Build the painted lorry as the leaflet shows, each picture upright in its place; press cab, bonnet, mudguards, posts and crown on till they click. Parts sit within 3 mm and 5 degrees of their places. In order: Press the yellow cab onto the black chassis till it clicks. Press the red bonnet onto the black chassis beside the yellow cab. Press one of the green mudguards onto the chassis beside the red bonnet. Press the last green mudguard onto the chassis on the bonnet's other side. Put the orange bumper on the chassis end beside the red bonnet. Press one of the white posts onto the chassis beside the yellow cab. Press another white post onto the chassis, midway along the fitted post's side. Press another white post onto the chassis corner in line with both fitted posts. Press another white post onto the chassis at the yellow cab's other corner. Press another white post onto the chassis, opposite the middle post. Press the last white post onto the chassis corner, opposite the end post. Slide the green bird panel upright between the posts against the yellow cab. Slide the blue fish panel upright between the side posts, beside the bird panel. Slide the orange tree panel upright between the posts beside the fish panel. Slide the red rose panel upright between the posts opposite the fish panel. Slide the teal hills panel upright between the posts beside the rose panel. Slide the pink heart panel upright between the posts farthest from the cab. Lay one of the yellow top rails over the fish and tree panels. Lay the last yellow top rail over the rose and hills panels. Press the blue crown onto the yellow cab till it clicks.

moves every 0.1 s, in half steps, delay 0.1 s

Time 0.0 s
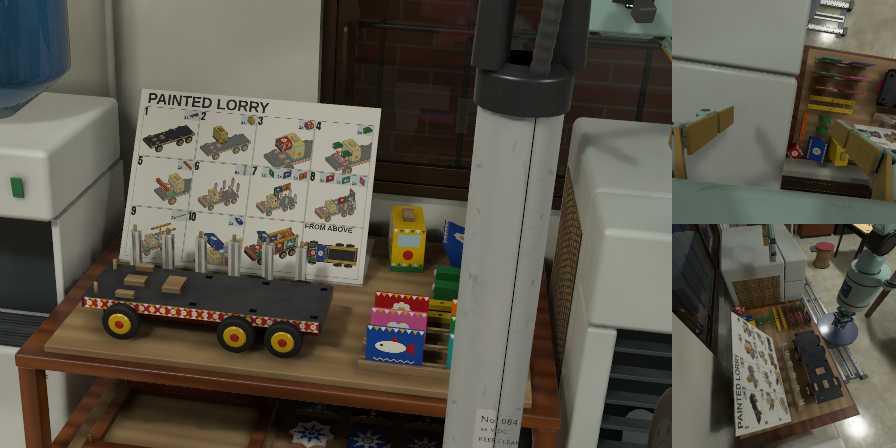C524 R600609578500600500401500515176e590472473

hold
R492496501
R482492499
R460488496
R434482494
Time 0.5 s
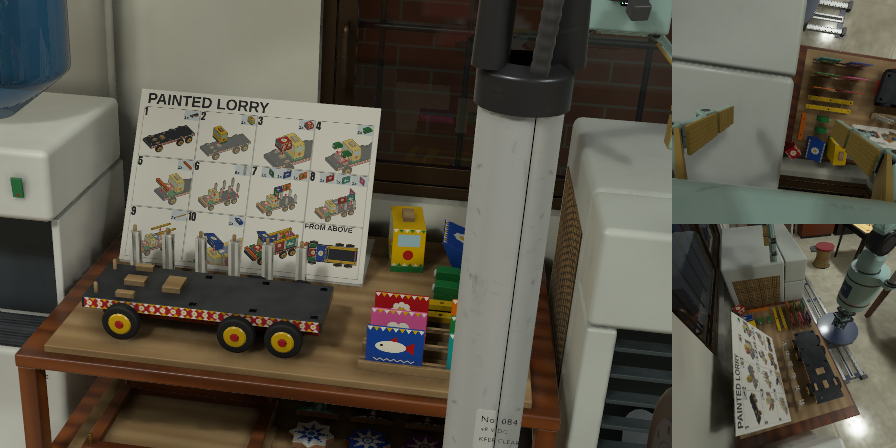C524 R597608578500600500401500515176e589472473

R414478493
R402480493
R398490492
R398498492
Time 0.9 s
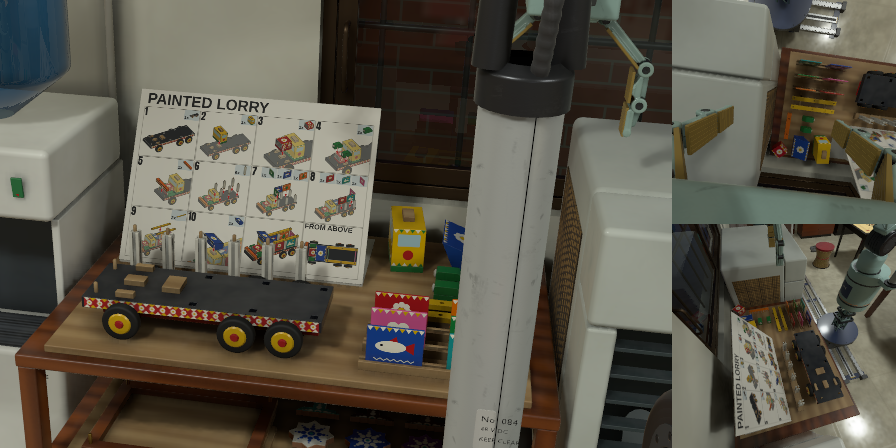C524 R578604577501600500401501516176e581470470

R408510494
R424522494
R446546496
R466568497
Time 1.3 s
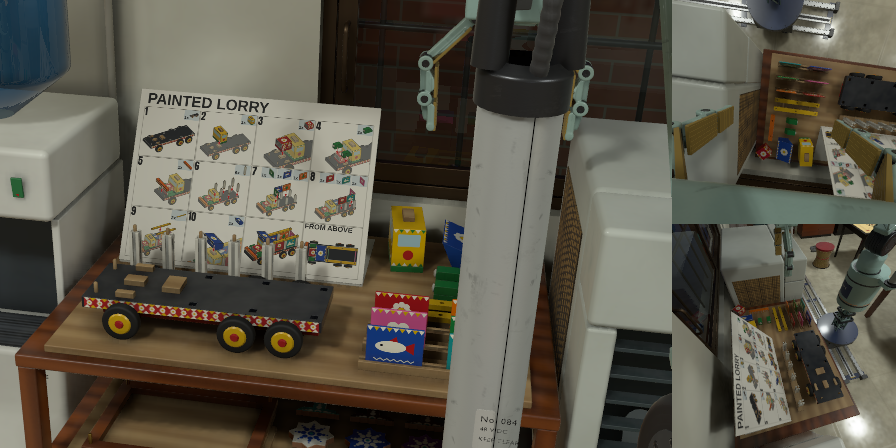C524 R560607575502600500401502516176e573471470

R484574500
R496560499
R500538498
R500522500
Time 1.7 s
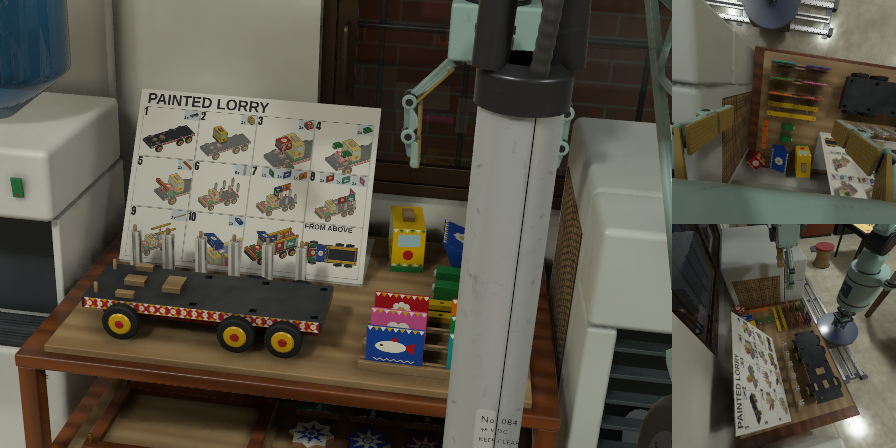C524 R556621575501600499401501515176e570474476

R500510500
hold
R500502500
hold
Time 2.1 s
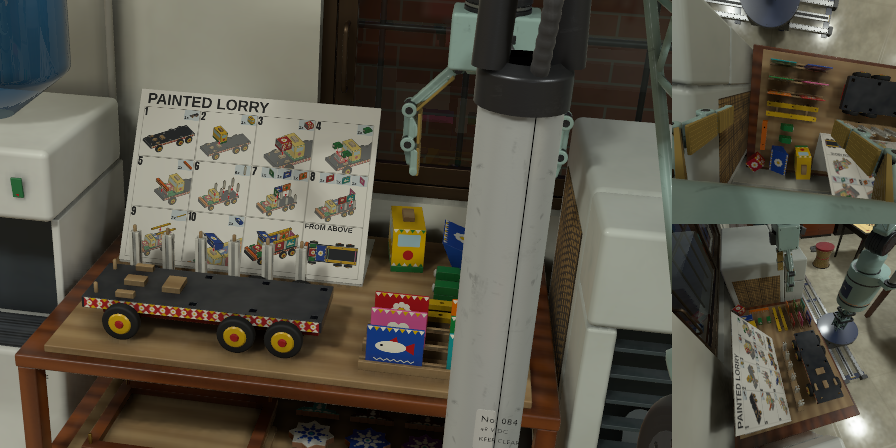C524 R556623575500600500401500515176e570475477

hold
hold
R498504510500506500500
R495510521500514500500
R490520537498524502500
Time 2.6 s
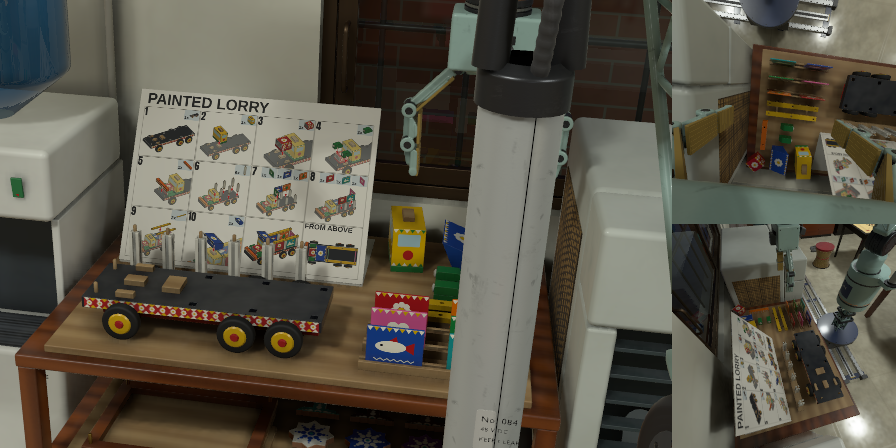C524 R556624576500600500401500517176e570475478

R486524550498532502460
R485528558500534500460
R483528556500536500460
R483528556500536502460
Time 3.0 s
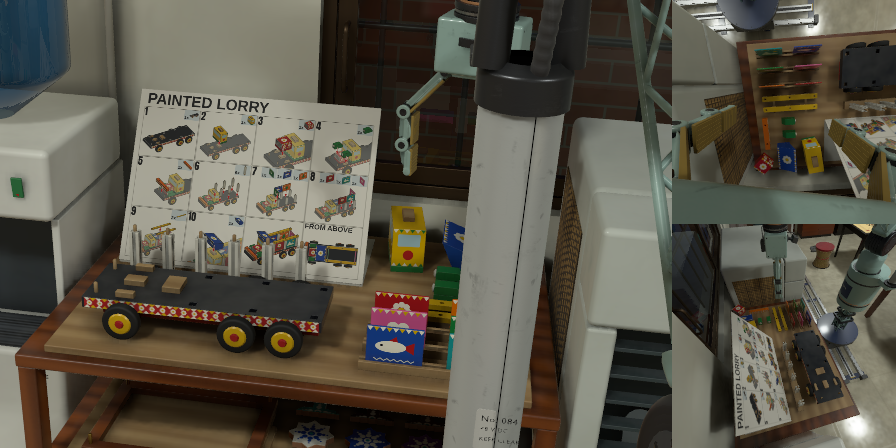C524 R553629586499600498408500538162e568482488

R485530560502536502460
R485528558502536502460
R483526556502536502460
R485528558502536502460
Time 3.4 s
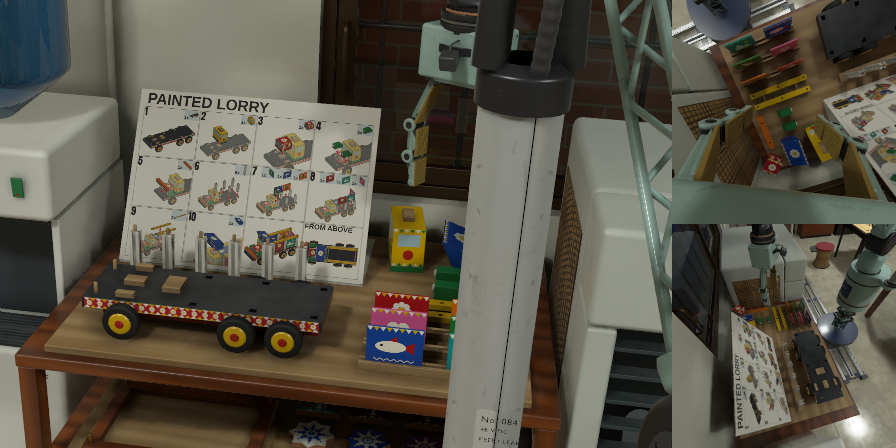C524 R550634598498600497422501563113e566492500

R485528556502536502460
R485528558502536502472
R483528558504536503500
R483528558504536501500
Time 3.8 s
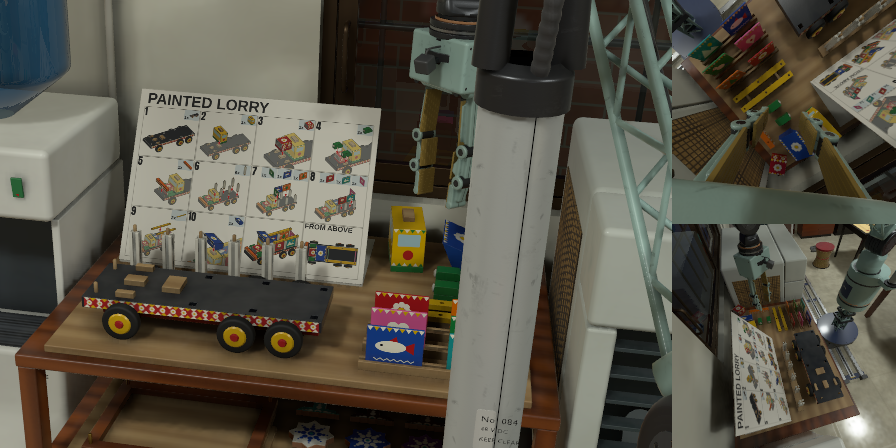C524 R546640611496600496443501582056e565502511

R485528558504536501500
R485530558504536503500
R483528556504536503500
R483526558504536503500
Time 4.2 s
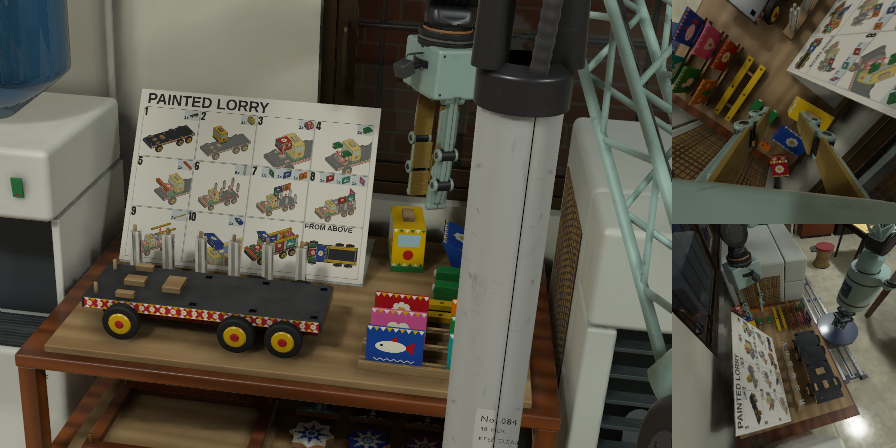C524 R543647625495600497472501596056e563516522

R483528558504534503500
R486524548504530503500
R488518537504524503500
R492512525504516503500
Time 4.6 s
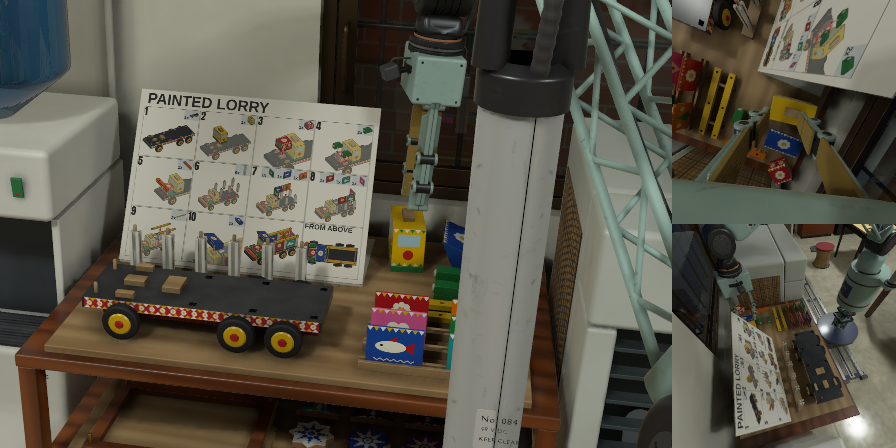C524 R540652636494600498494501600056e562525528

R496508514504508503500
R499502506
hold
R500498502502500500500
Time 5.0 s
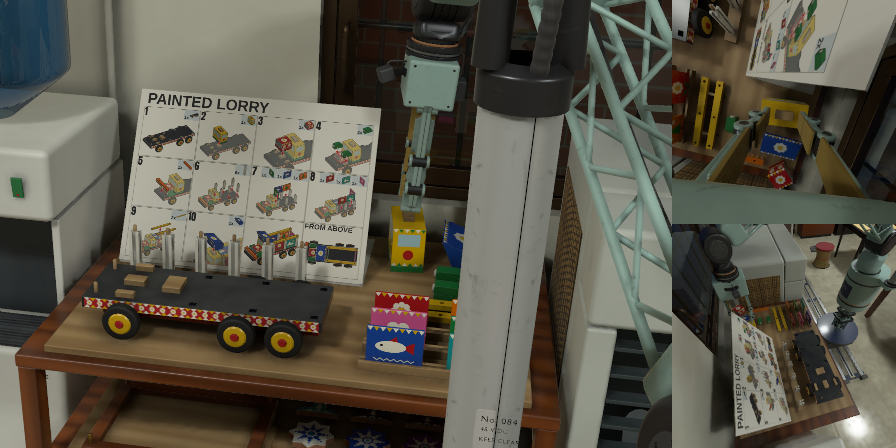C524 R539654639492600500502500600056e561528530

hold
hold
hold
R500508500
R500516500
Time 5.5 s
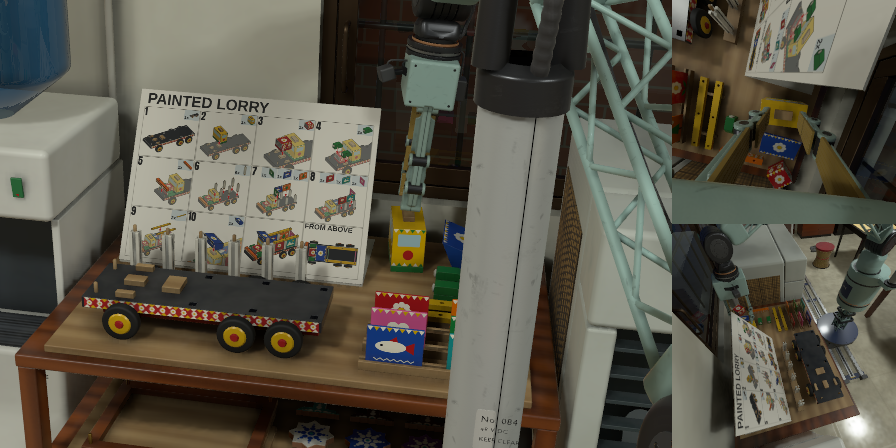C524 R538654640492600501502499600056e561528530

R500524500
R500528500
R500524500
R500518500
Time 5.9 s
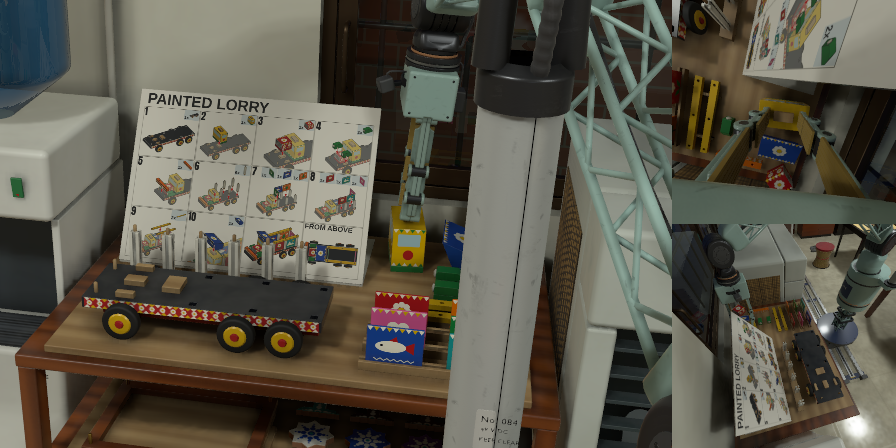C524 R538659640492600500502500600056e561529531

hold
hold
R500504498500500498475
hold
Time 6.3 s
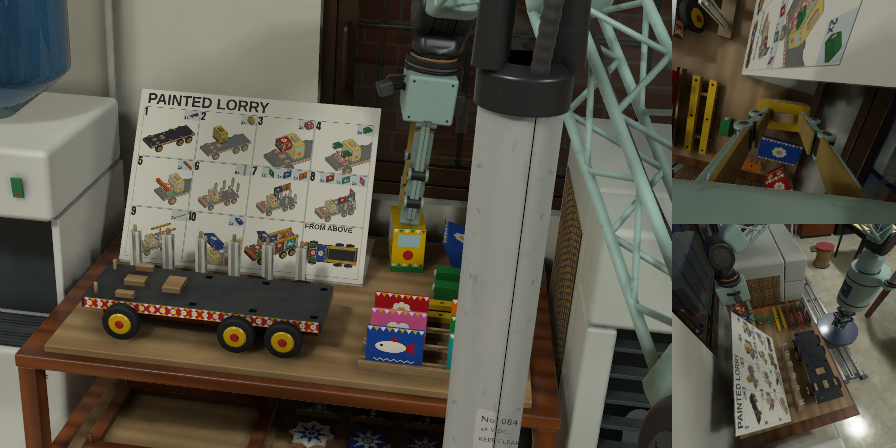C524 R538660640492600500502500600056e561530532

R500504500500500500500
hold
hold
R500504500
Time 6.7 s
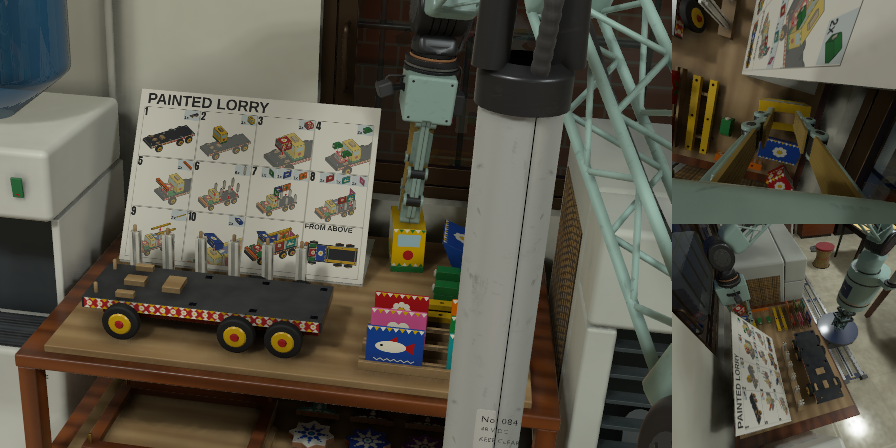C524 R538660640493600500502500600039e561530532

R500502500
R500492500
R500476500
R501446496
R498424488
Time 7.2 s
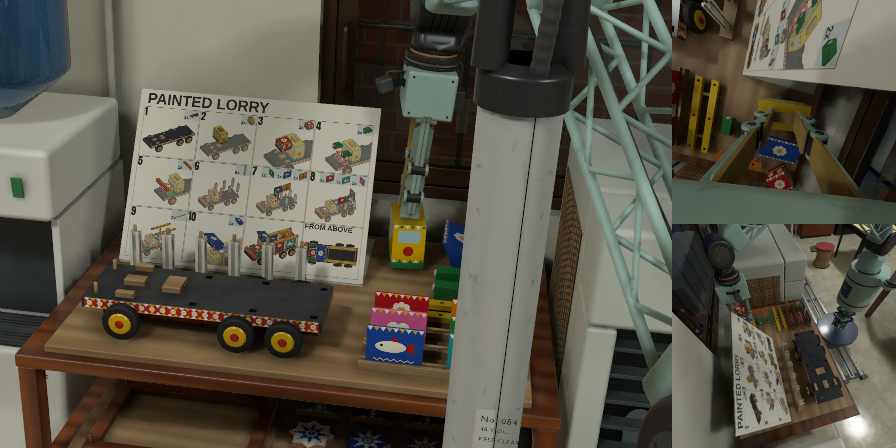C524 R539657639493600500502500600039e561529531

R495410469
R490416448
R485430427498502500500
R481448412
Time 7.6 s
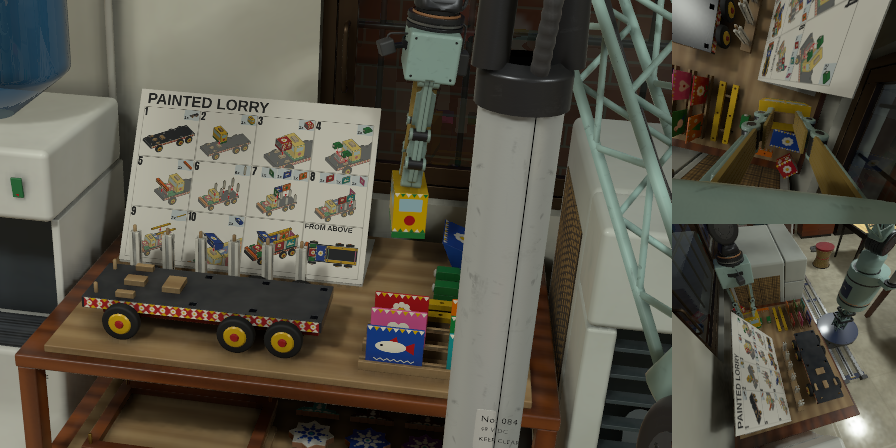C524 R537639631492600502502498600039e561516522

R476464405496502499500
R468470404496504499500
R455476410
R442480414494502499500
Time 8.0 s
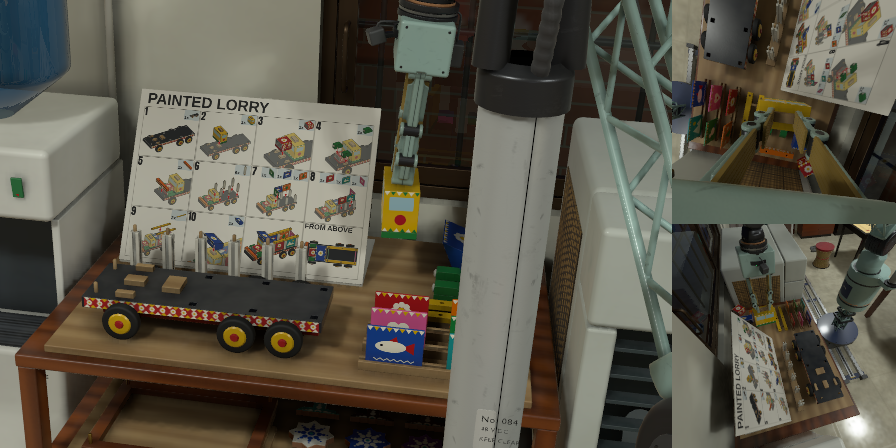C524 R531632611492600503505497600039e559498506

R431488423494504499500
R422494431
R414500442496502501500
R408504451496504501500
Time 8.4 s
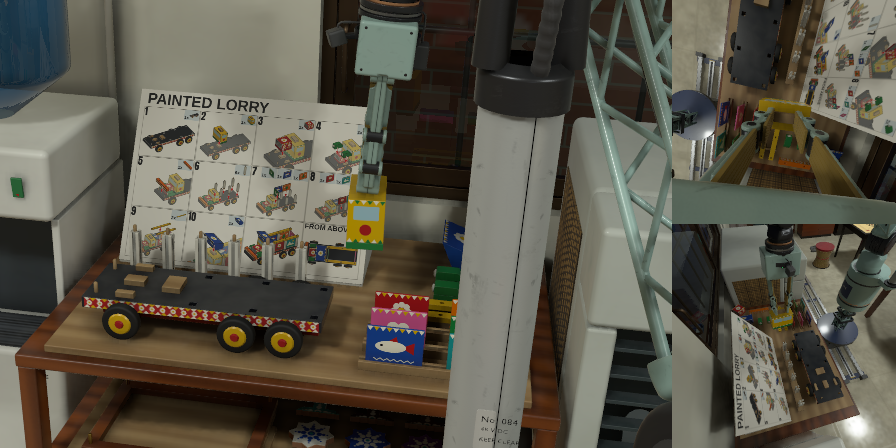C524 R513630593494600502507498600039e550489493

R403510463498504502500
R399514470498504502500
R398516476
R398516480499502504500
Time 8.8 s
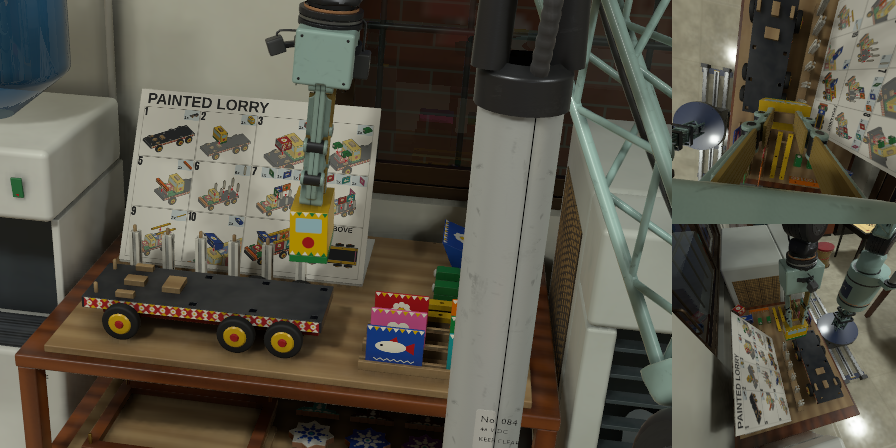C524 R491633586494600501510500599039e539491491

R398518482499504504500
R398518482
R398518482502502502500
R400518480502504502500
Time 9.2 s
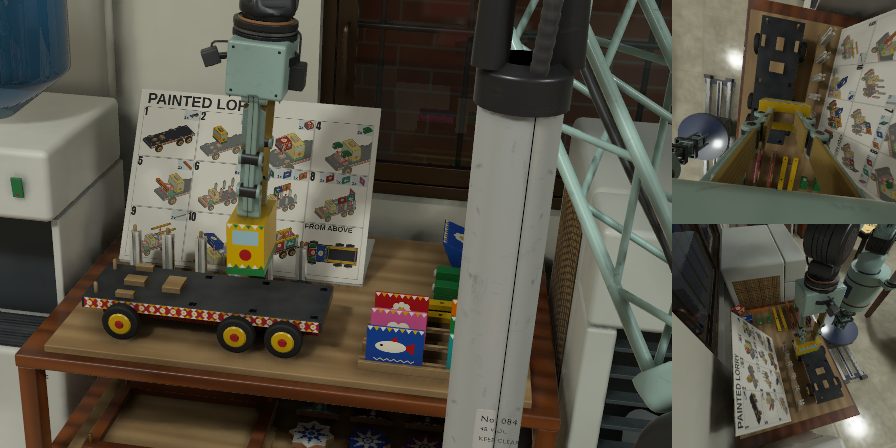C524 R472636582494600500512500599039e529495491

R406518481
R415514485501502504500
R433512490501502504500
R453506493
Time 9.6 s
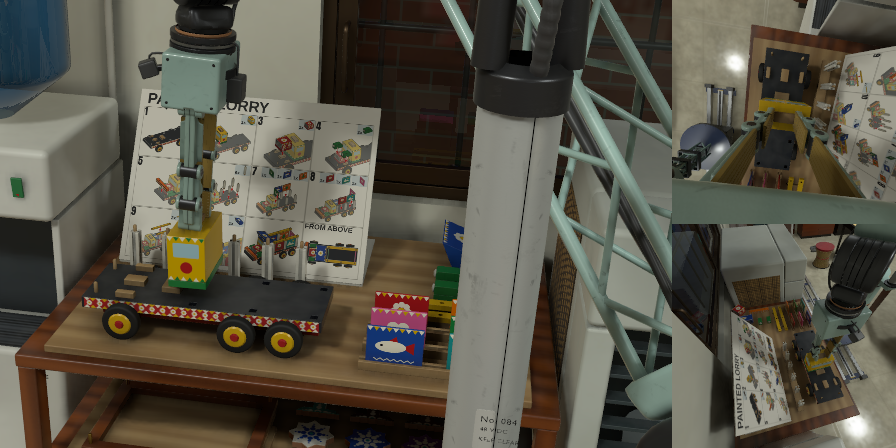C524 R452640578494600501515500599039e517501491

R470504495
R484502498
R494500499500502502500
hold
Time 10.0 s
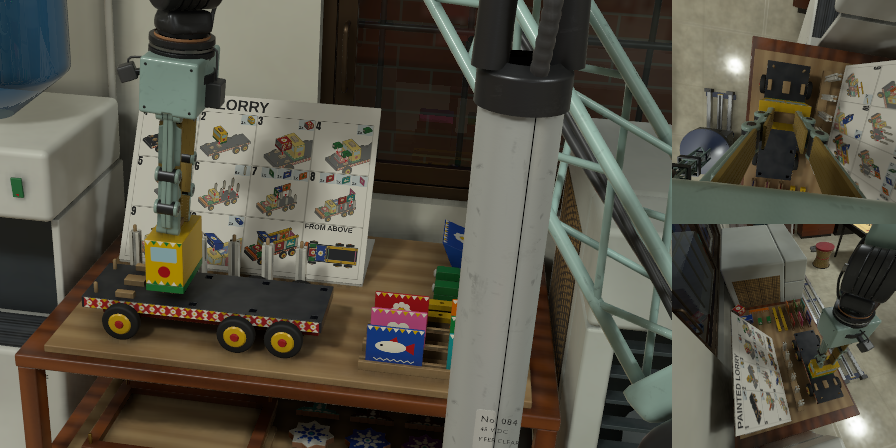C524 R446641577493600502515500599039e513503490

R500498500
hold
hold
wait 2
R500504500
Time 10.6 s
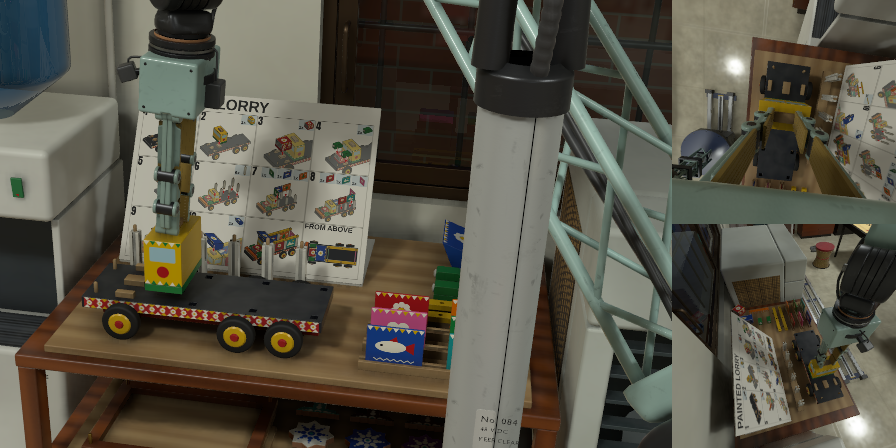C524 R446641577493600501516500599039e513503491

R502508500500498500500
R502512500
R500514498
R500516500
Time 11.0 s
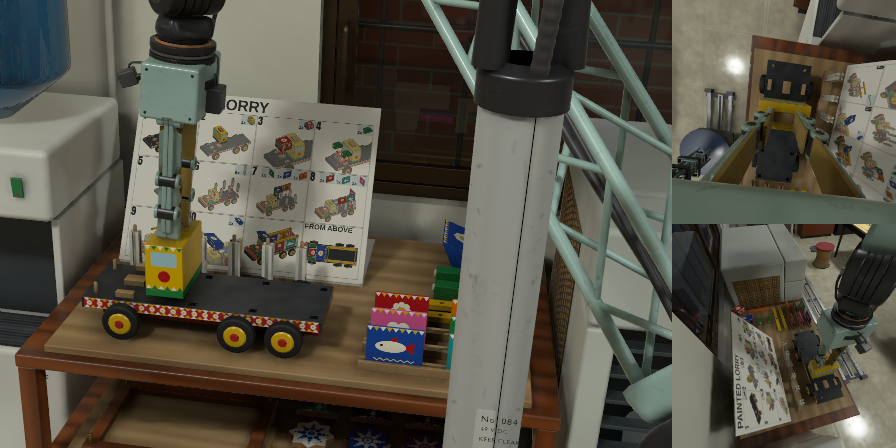C524 R446644577493600501515500599039e513504491

R500518500
R500522500
R500532500
R500534500
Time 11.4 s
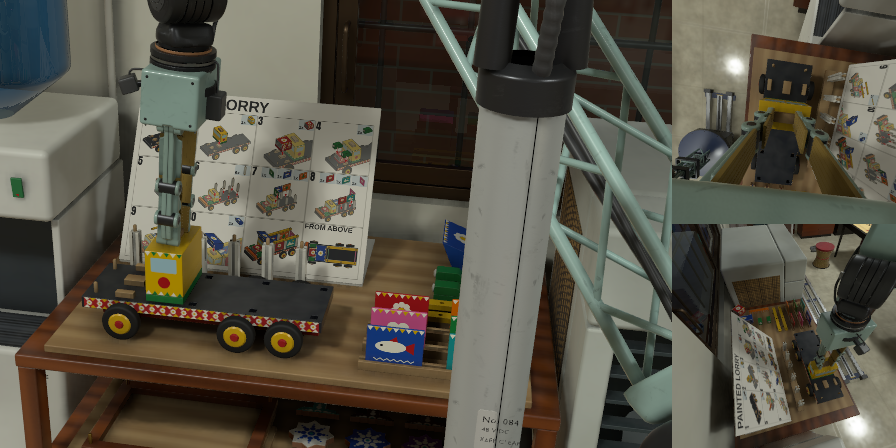C524 R446646577493600501515500599039e512505492

hold
hold
R500520500
R500508500
R500500500
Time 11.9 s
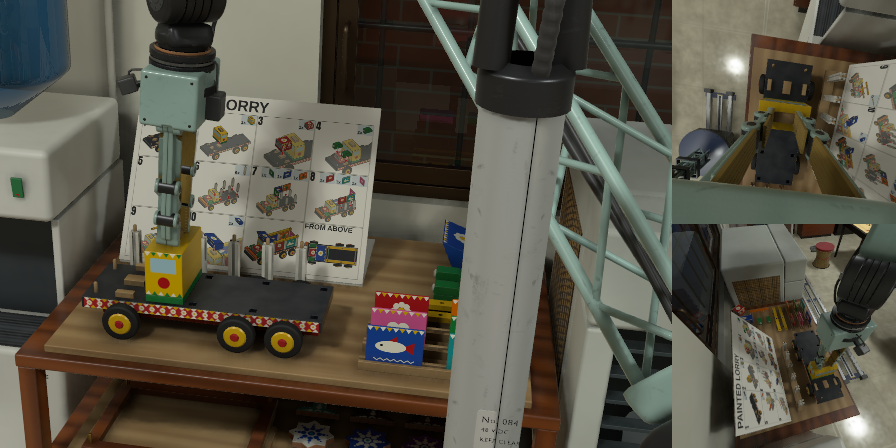C524 R446646577493600501515500599039e512505492

R500496500
R500494500
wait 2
R500496500
R500500500500500500510
R500500500500500500508
hold
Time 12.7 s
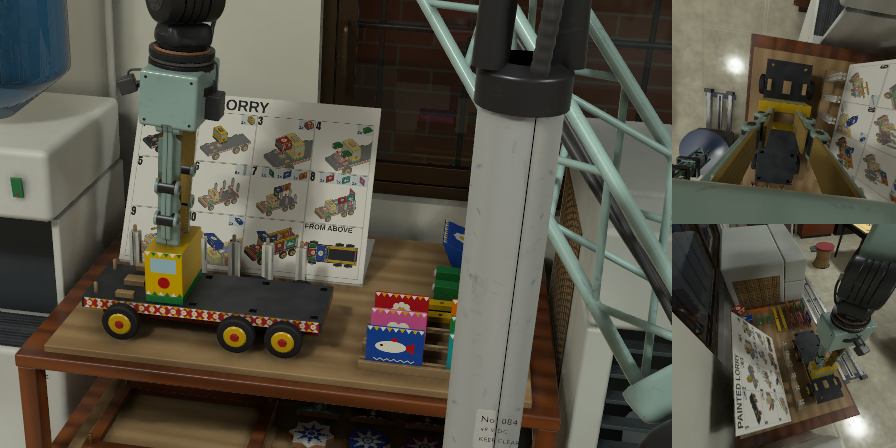C524 R446646577493600501515500599041e512505492

hold
R500500500
R500488500
R504478501
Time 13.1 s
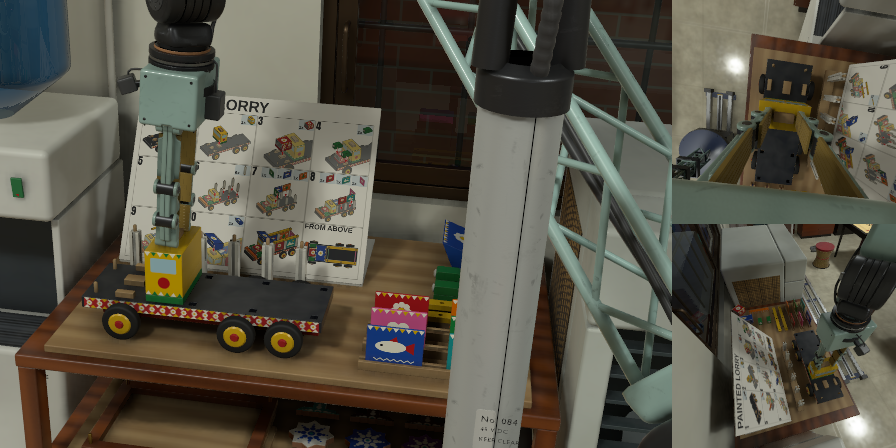C524 R446645577493600501515500599047e512505492

R516478502500498500500
R531486509500496498516
R556496517499492496500
R579502522499488496500
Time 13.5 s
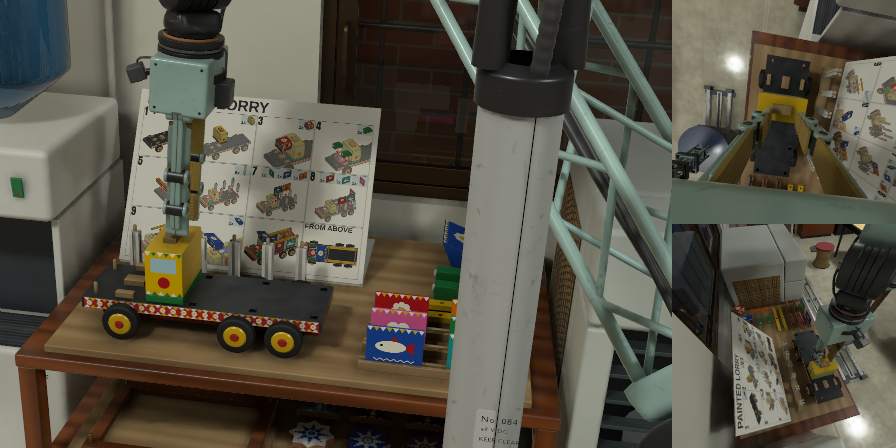C524 R453641579494600501512499599050e516502492

R595504529499486496500
R601504530499486494500
R600506534499486492500
R598508533499486492500
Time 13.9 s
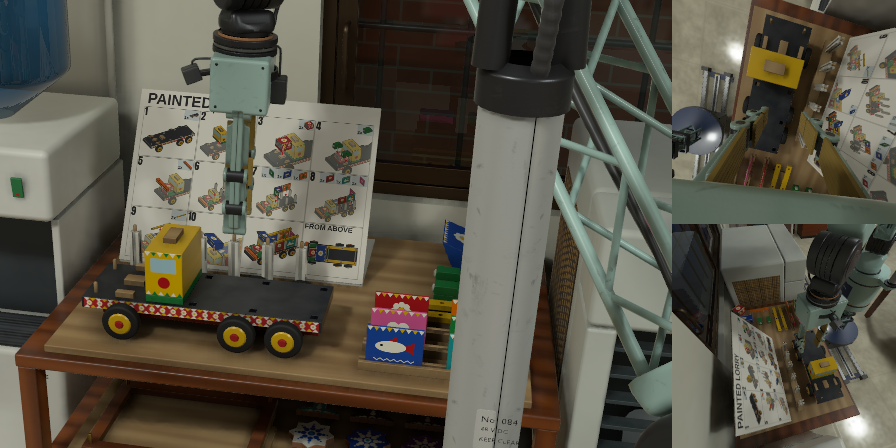C524 R472642585497600500502500600063e524500494

R600510536501486492500
R599512540502486490500
R597512539502486490500
R595514541501486492500
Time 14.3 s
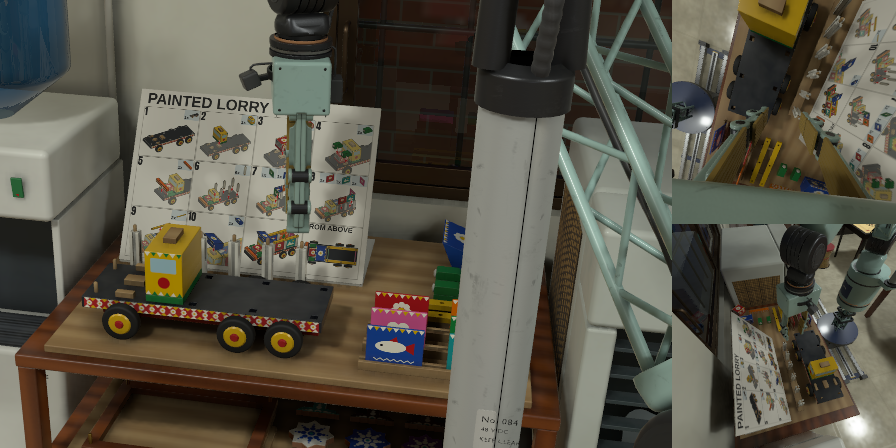C524 R496645594502600500490500599063e535500500

R596516543501486492500
R594518545502486490500
R592520547504486490500
R590520548503486492500
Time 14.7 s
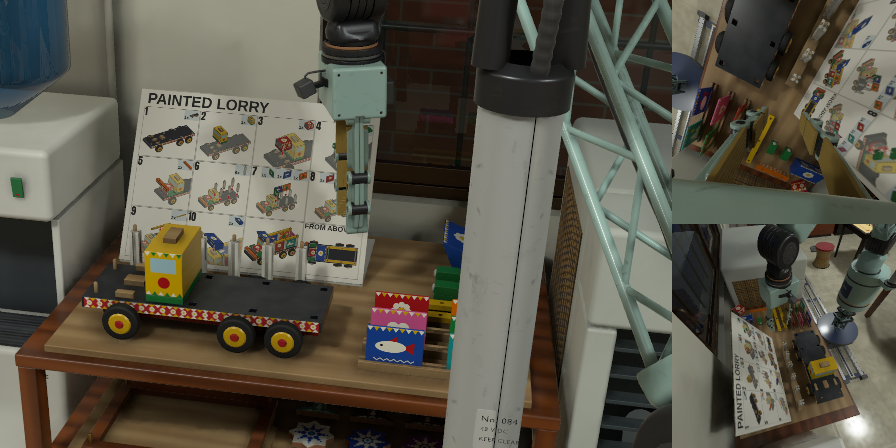C524 R514648602506600501480500598063e542503505

R591522551503486492500
R591524551503486492500
R592524549504484490500
R591524551505484491500
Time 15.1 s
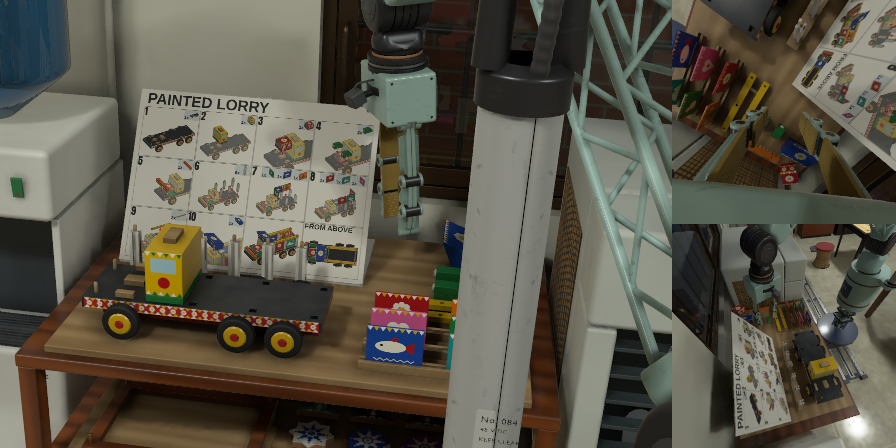C524 R534653613509600502469501595063e551507512

R587522550505486493500
R589522550505486493500
R591524553505486493500
R589522550505486493500
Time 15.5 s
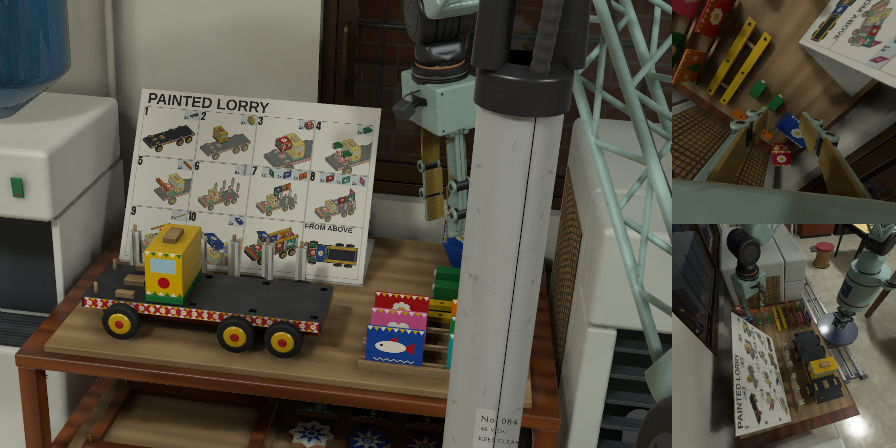C524 R554658624513599505458501591063e559513519

R589522550507486493500
R590524548507486493500
R586520548507486493500
R576520544505488493500
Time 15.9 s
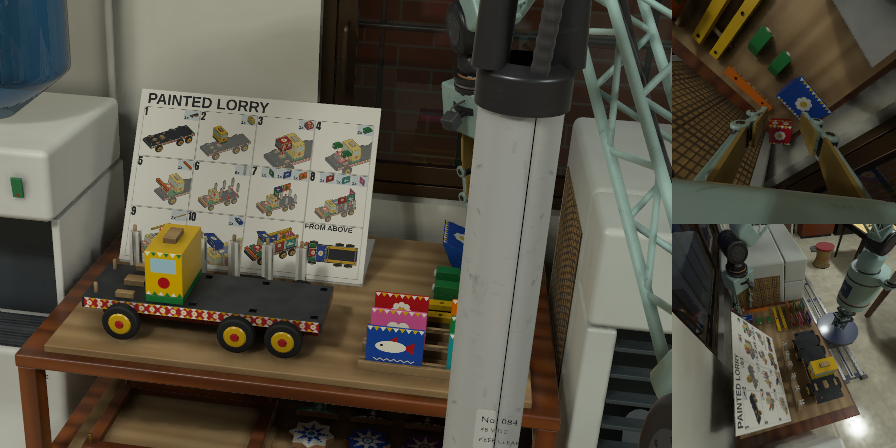C524 R574663635516598509449500586063e569519525

R558514533505492495500
R543510523505494495500
R526506516505496497500
R513502510505496497500
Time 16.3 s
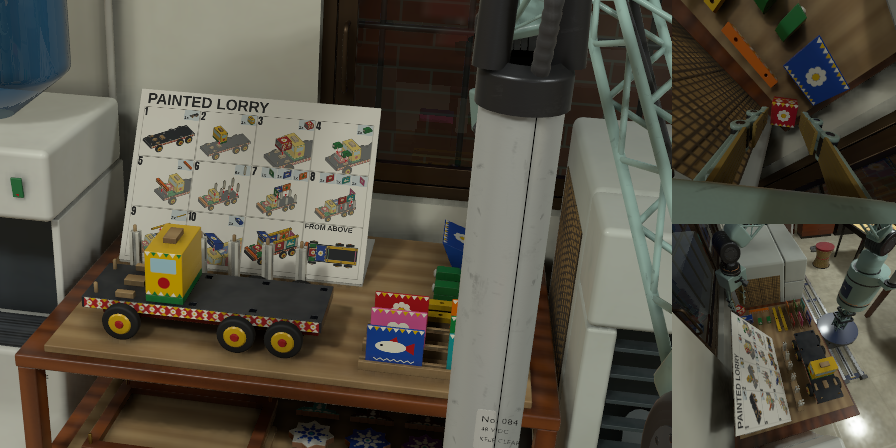C524 R586666641517598511443501582063e576524529

R505502505
R500500500502500498500
hold
R500500500
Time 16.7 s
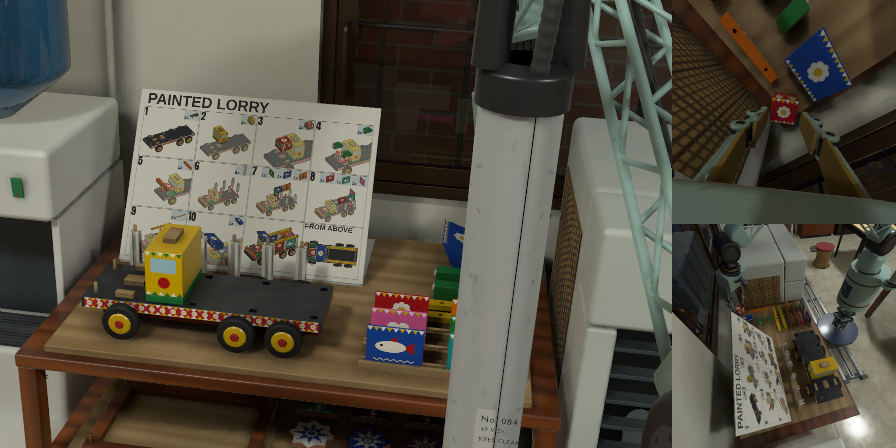C524 R587666642518597513442500582063e576524530

hold
R500502500
hold
hold
R500512498
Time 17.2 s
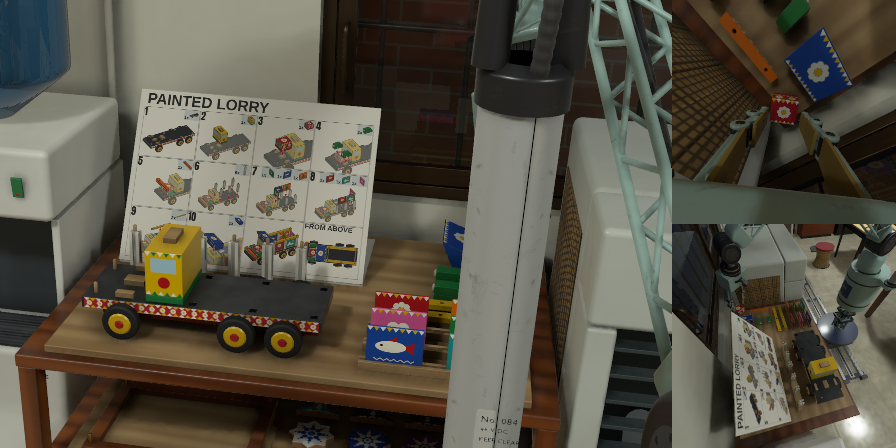C524 R587666642518597513442500582063e576524529

R498526498
R498544498
R500552498
R500546498
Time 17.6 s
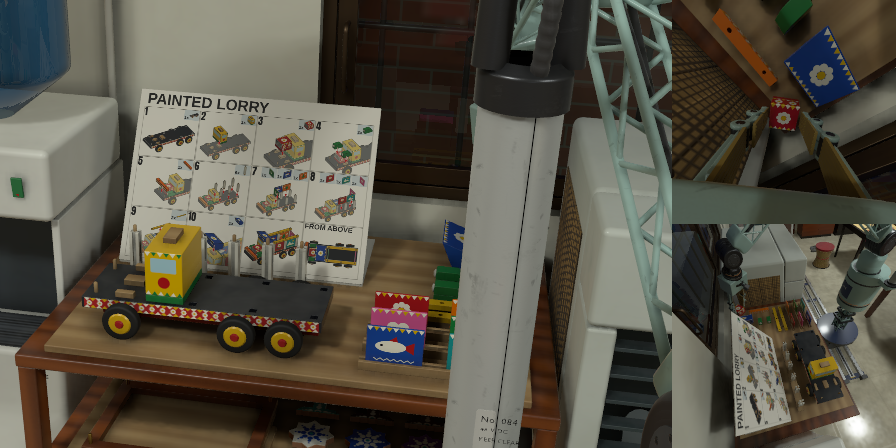C524 R587673642518597513442500582063e576527531

R500528500
R500510500
hold
hold
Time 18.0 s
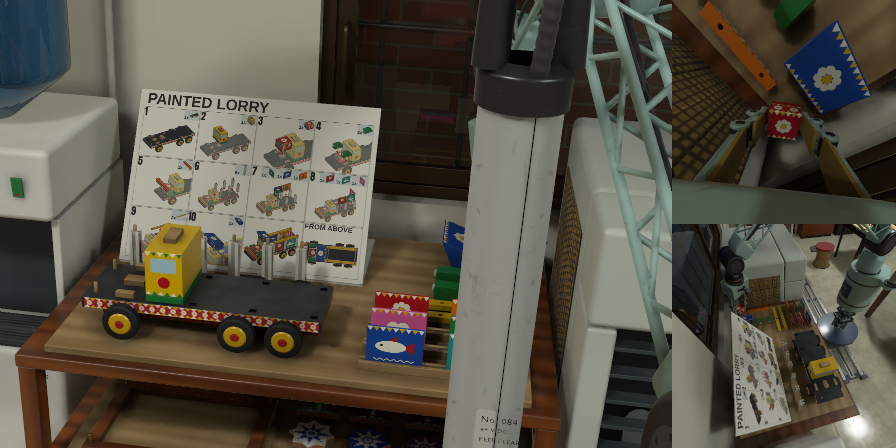C524 R587679642519597513442500582063e576530533

R500500500500502500483
R500500500
hold
hold
